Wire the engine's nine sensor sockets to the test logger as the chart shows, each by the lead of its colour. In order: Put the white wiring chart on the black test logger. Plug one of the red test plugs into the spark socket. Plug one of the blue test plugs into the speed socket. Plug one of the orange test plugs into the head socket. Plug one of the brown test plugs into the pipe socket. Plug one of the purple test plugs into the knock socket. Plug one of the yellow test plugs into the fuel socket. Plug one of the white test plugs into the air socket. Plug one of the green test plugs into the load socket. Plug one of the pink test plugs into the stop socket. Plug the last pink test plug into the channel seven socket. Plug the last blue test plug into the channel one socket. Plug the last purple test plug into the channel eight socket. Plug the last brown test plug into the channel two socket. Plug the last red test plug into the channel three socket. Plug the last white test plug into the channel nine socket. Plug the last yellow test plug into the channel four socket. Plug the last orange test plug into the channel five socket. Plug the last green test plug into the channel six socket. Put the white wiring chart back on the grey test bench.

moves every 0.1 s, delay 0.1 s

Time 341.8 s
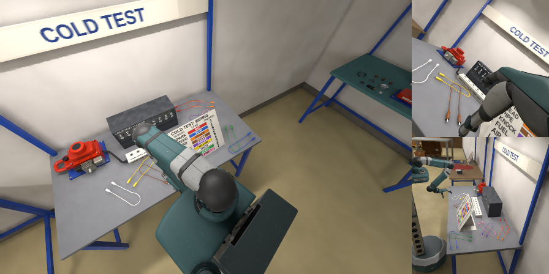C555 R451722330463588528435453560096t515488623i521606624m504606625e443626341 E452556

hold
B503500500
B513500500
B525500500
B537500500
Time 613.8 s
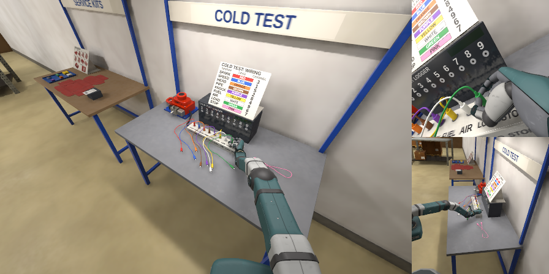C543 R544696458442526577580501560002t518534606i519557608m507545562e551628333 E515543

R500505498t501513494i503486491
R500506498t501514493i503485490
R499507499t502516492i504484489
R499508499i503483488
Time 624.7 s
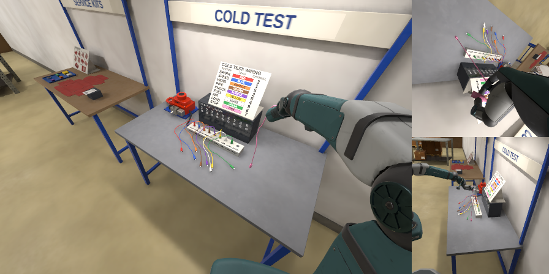C543 R579594393564528572433567533002t518534606i518557608m507545562e553533266 E515543

R480497482505486485500
R480497483505486485500
R482497484505488486500
R484497486504489487500
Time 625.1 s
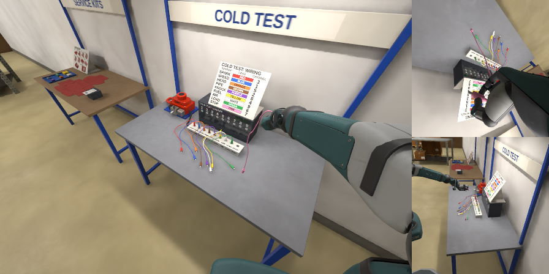C543 R570592386551508586444578526002t518534606i518557608m507545562e551531254 E515543

R486498489504491489500
R489499491503493492500
R492499493502495494500
R494499495502496495500
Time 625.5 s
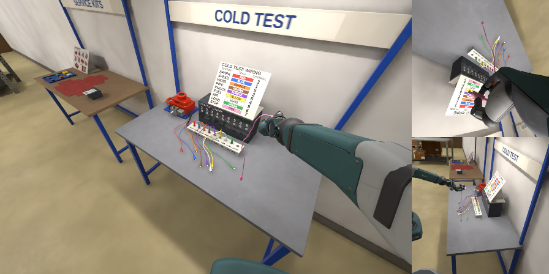C543 R564590382541497591453585524002t518534606i518557608m507545562e550531247 E515543

R497499497
hold
hold
hold
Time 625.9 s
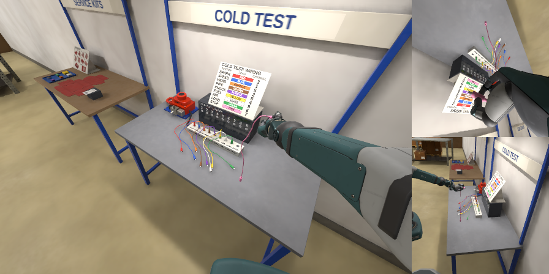C543 R563590381538494592455586524002t518534606i518557608m507545562e550531246 E515543

hold
hold
hold
hold
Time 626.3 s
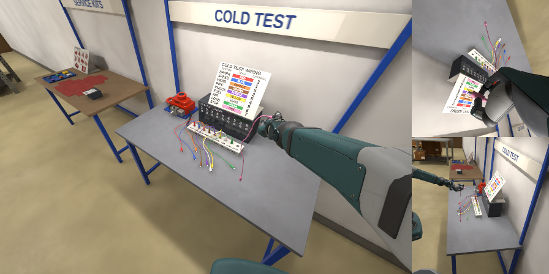C543 R563590381538494592455586524002t518534606i518557608m507545562e550531246 E515543

hold
hold
R500510500
R499521501
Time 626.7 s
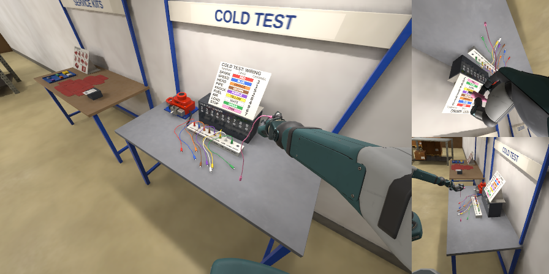C543 R563590381538494592455586524002t518534606i518557608m507545562e550531246 E515543

R498532507500500501500
R495539514501500502500t500508496m500500501
R490544526502500505500
R486544536502500507500t500509496i502491495
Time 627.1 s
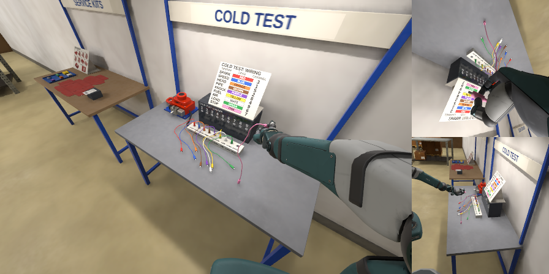C543 R562605385539494592453585525002t518534606i518557608m507545562e550531255 E515543

R484543543503501509500t501511495i502490494
R483542545504502512500t501512494i503488493
R483543546504504515500t501514493i503487492
R483544546504504517500t501516492i503485491
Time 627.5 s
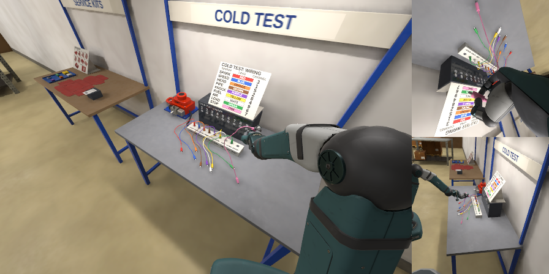C543 R556624403542496591441575530002t518534606i518556608m507545563e550538282 E515543

R484544544505505519500t502517490i504484489
R485544543505506520500
R486544543505506522500
R488544543506507523500
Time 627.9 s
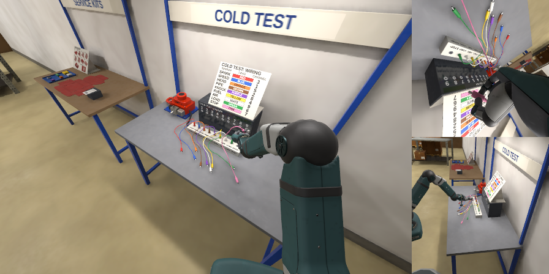C543 R551643422550503587426554540002t518534606i518557608m507545563e547553306 E515543

R492542542506507524500
R497540540505507524500
R504535536505507522500
R510532532505507521500
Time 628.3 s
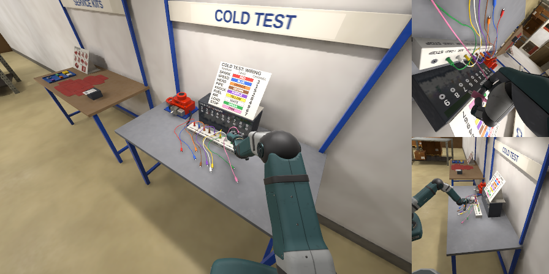C543 R550661439556515581418523552001t518534606i518557608m507545563e546574323 E515543

R513537529505507520500
R514544525505506517500
R509546515503504511500
R502542505
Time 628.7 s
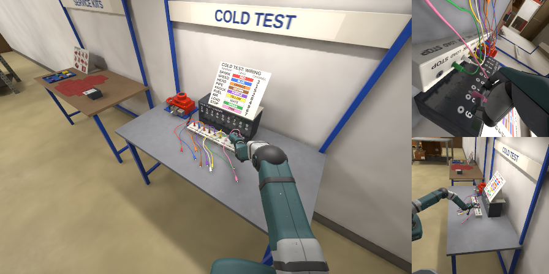C543 R556679451559526577421498561001t518535606i518557608m507545563e549596331 E515543

R498532500
R498523500
R499512500t501513494i503487492
Rt500508496i502490494m500500499
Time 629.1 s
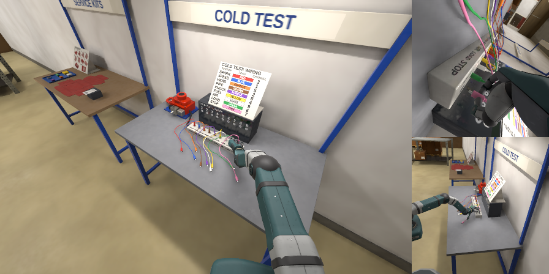C543 R556692451559526577421496561001t518535606i518557608m507545563e549611333 E515543

Rt500507497i502492495
hold
hold
R500500500
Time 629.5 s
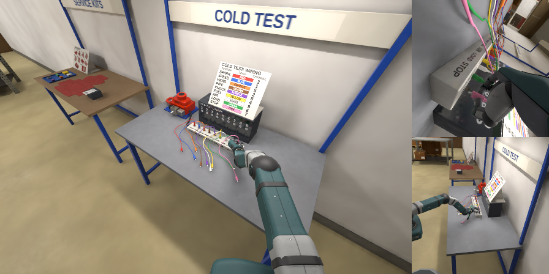C543 R556692451558526577421496561002t518534607i519557608m507545562e549611334 E515543

R500501500499500500500
R501504500496501502500
R502506500494501503500
R501506500
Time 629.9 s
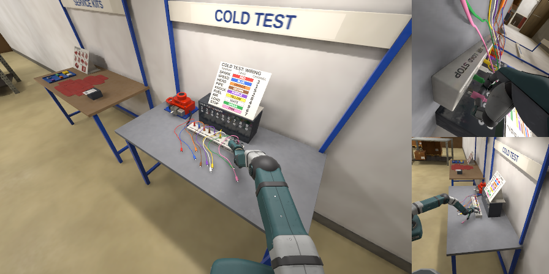C543 R556694451558530575421497562002t518534607i519556608m507545562e549611334 E515543

R500506500499500501500
R500505500
R501503500
Rt501509496i501491495m500500501
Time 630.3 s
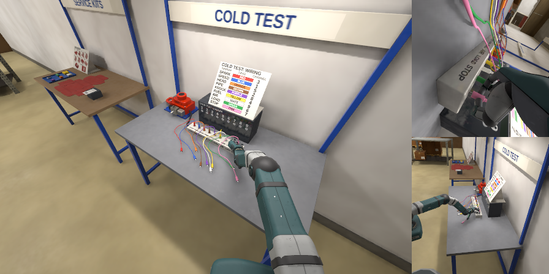C543 R556696451558532575422498562002t517534607i519557608m507545562e550612334 E515543

Rt501511495i501489494
Rt502513494i502488492
R500501500t502514493i503486491
Rt503517491i504484489
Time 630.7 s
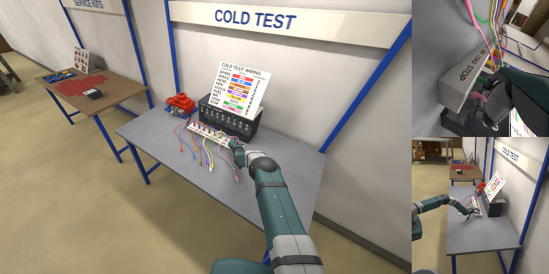C543 R556696451558532575422498562002t517534606i518557608m507545563e550613334 E515543

hold
hold
R501502501t502517491
R501503501
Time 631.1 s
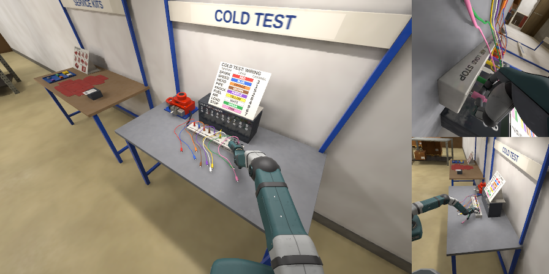C543 R556696451558532575422498562002t517534606i519556608m507545563e550613334 E515543

R501505500
R501506499
R501507499
R501508499
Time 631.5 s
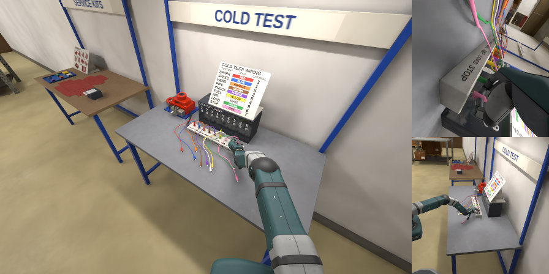C542 R557697452558532575422497562001t516535606i518557608m507545563e550614334 E515543

R501509499499500500500
R501509500
R501510500
R501509500
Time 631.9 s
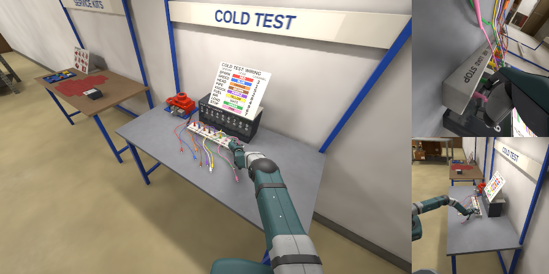C542 R557698452558532574422497562001t516535606i518557608m507545563e550615334 E515543

hold
hold
R501504499t503511495i502489493
R501501499t501503499i501497499
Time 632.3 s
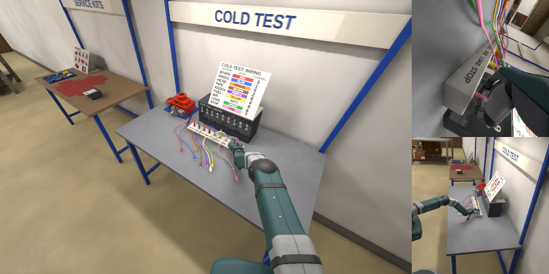C542 R557698452558532574422497562001t515535606i518557608m507545563e550615334 E515543

R501500500500500500500t500498500i500501500
R501500499t500496501i500503500
R497495495t499493500i499508500m500500501
R493488490500499500500t500492501i499510499m500499505
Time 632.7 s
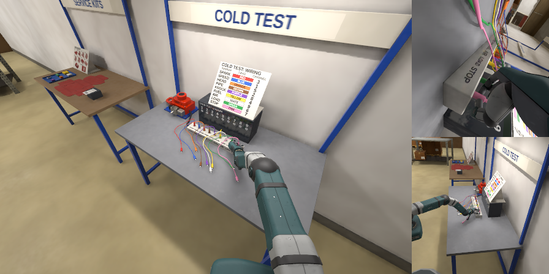C543 R556698450558533574422497562006t516532607i518559608m507545563e550614334 E515543

R489476487500498500500t501496500i499507500m500498507
R489467484i500502500m500498508
R496463480498500502500m500500506
R504466475496502505500t501501500i500499500m500500504
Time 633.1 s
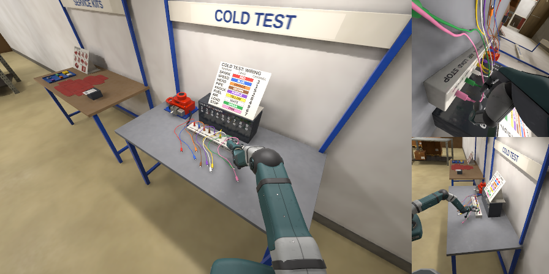C543 R552687444557533576421497561014t516526607i517567608m507543571e548601332 E515543

R515475464492506511500
R524486453489509515500
R528491448487511517500m500500501
R529491447487513517500
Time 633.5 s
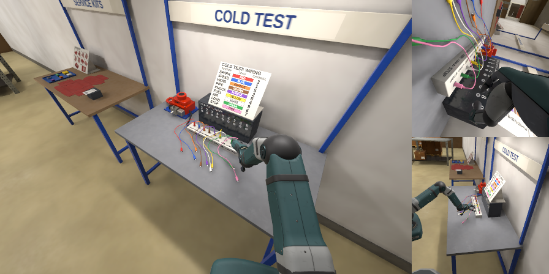C543 R558679427556551565427492568013t517527607i517567608m507543573e550580326 E515543

R529491448488514517500
R529492448488515516500
R529493449488516516500
R529493450489517516500
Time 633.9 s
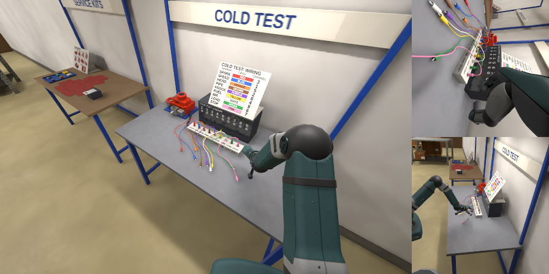C543 R569676404552574544445490583013t517527607i517567608m507543574e556563315 E515543

R528493451489518515500
R527494453490517514500
R524495459491516512500
R521495466493514510500
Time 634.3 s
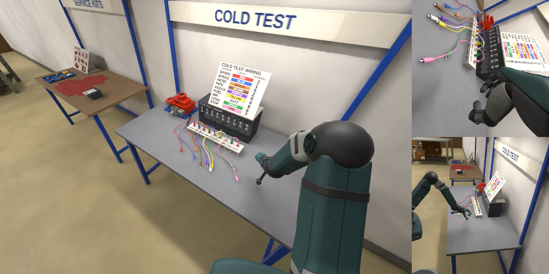C543 R579674383542588521469493595013t517527607i517567608m507543574e560552304 E515543

R515497476495511507500
R510498484497507505500
R505499492
hold
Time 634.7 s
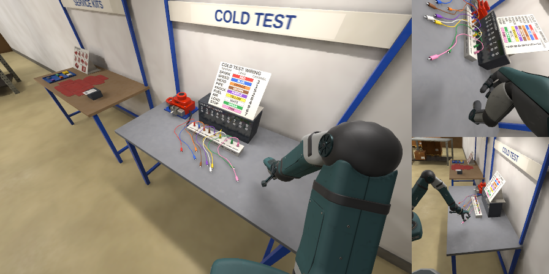C543 R584673374535593510482496598013t517527607i517567608m507543574e563548298 E515543

R502500500499500500500
hold
hold
hold
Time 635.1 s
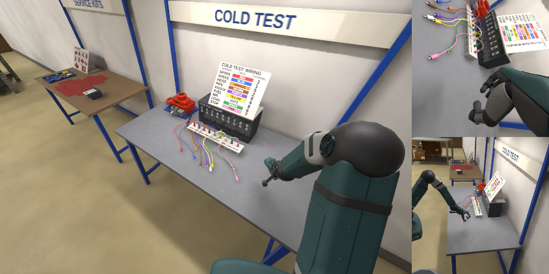C543 R584673373535593509482497598013t517527607i517567608m507543574e563547297 E515543

B500500505
B500500514
B500500524
R499500500 B500500534
R499500500 B500500543
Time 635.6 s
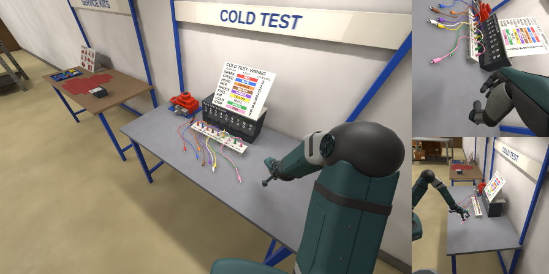C543 R584673373535593509482497598013t517527607i517567608m507543574e563547297 E515543

R499500500 B500500552
B500500559
B500500565
B500500571
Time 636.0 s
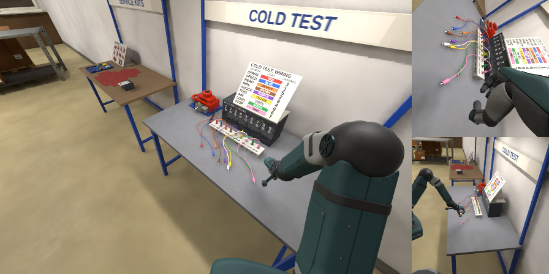C543 R584673373535593509482497598013t517527607i517567608m507543574e563547297 E515543

R499500500 B500500575
B500500578
B500500581
B500500582
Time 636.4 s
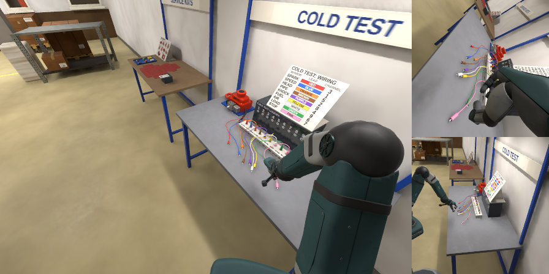C543 R584673373535593509482497598013t517527607i517567608m507543574e563547297 E515543

B500500582
B500500580
B500500578
B500500574
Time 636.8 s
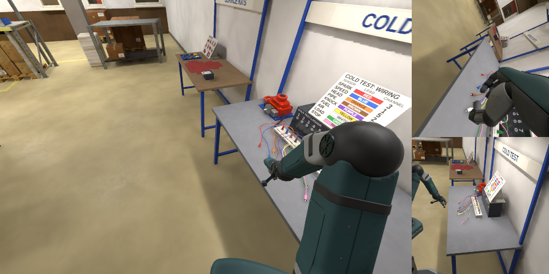C543 R584673373535593509482497598013t517527607i517567608m507543574e563547297 E515543

B500500568
B500500562
B500500555
R500500500 B500500547
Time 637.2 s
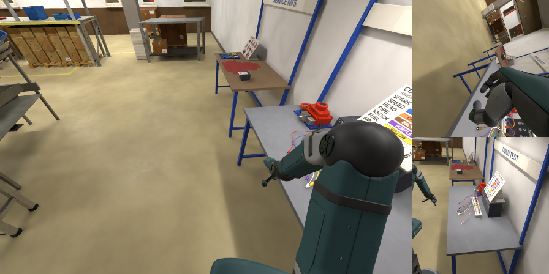C543 R584673373535593509482497598013t517527607i517567608m507543574e563547297 E515543

R501500500 B500500538
B500500529
B500500519
B500500509
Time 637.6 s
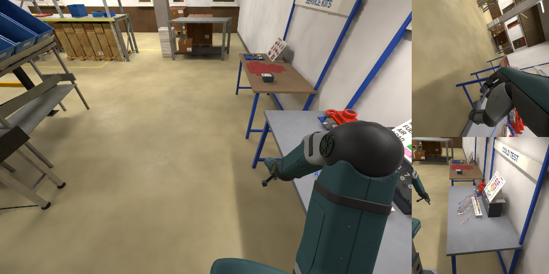C543 R584673373535593509482497598013t517527607i517567608m507543574e563547297 E515543

R501500500 B502500502
B506500500
B512500500
B518500500
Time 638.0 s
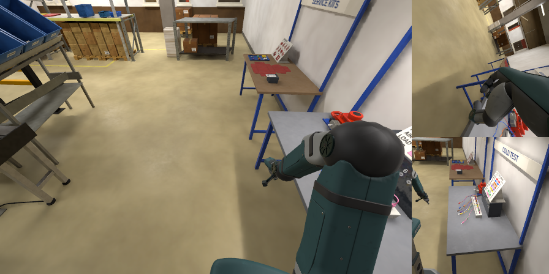C542 R584673374535593509482497598013t517527607i517567608m507543574e563547298 E515543

B524500499
R500500500 B529500499
B535500500
B540500500
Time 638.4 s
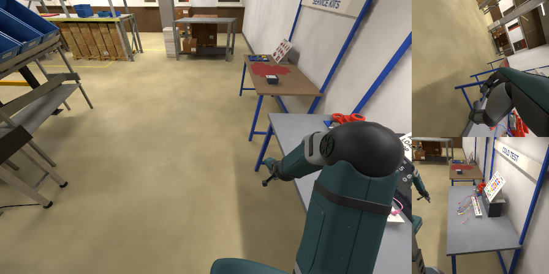C542 R584673373535593509482497598013t517527607i517567608m507543574e563547297 E515543

B545500500
B549500500
B553500500
B558500500
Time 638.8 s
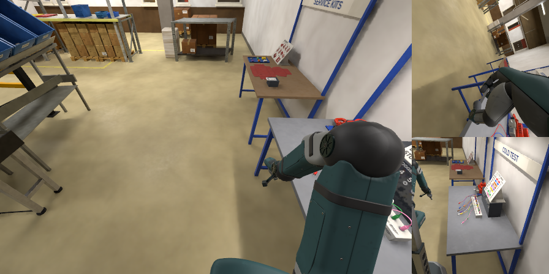C542 R584673373535593509482497598013t517527607i517567608m507543574e564547300 E515543

B562500500
B564500500
B567500500
B570500500
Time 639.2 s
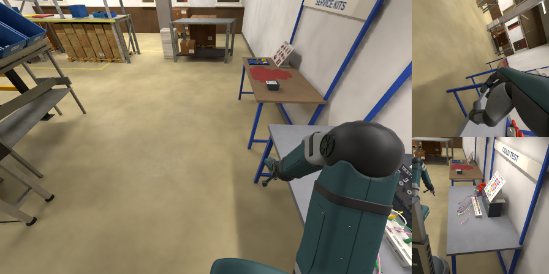C543 R584673373535593509482497598013t517527607i517567608m507543574e563547297 E515543

B572500500
B574500501
B575500501
B575500500
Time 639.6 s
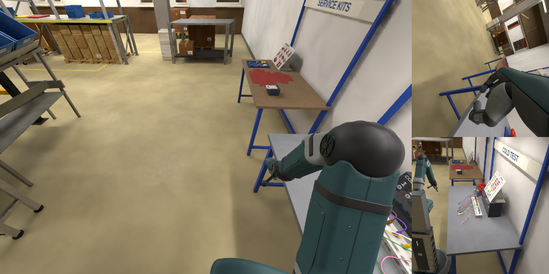C543 R584673373535593509482497598013t517527607i517567608m507543574e564547301 E515543

B574500500
B574500500
B574500500
B573500500
